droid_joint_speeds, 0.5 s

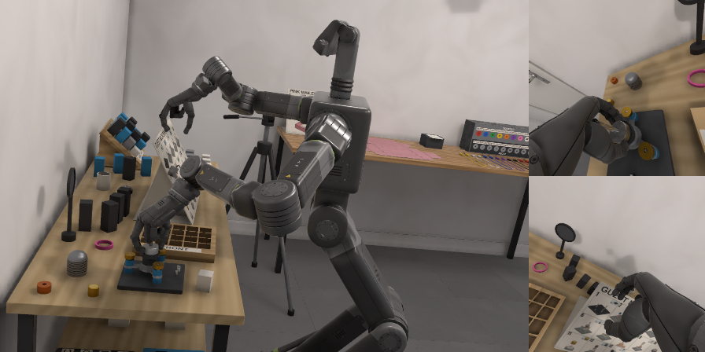R joints 86 22 -66 106 54 -103 70, 483 -34 312, 0 0 -100, 100 3 0, 45, tips 15 17 124, 24 77 125, 7 77 126, -10 40 66, -21 40 59. L joints 33 68 -48 121 30 -87 89, 414 378 91, 0 0 -100, -75 -67 0, 37, tips 15 -21 124, 24 -72 126, 6 -73 125, -10 -40 66, -22 -39 59. Torso joints 330. Base. Camera 41 1668 690, 8 -96 -27, -98 -12 14

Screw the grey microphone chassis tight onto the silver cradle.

[0.00, 0.00, 0.00, 0.00, 0.00, 0.00, 0.00, 0.54, 0.000, 0.000, 0.000, 0.000, 0.000, 0.000, 0.000, 0.000, 0.000, 0.000, 0.000, 0.000, 0.000, 0.000, 0.000, -0.06, 0.17, 0.00, 0.02, 0.08, 0.40, -0.31, 0.81, 0.004, -0.041, -0.012, -0.002, 0.018, -0.006, -0.001, 0.018, -0.007, 0.000, 0.000, -0.006, 0.000, 0.000, -0.005, 0.000, 0.000, 0.000, 0.000]
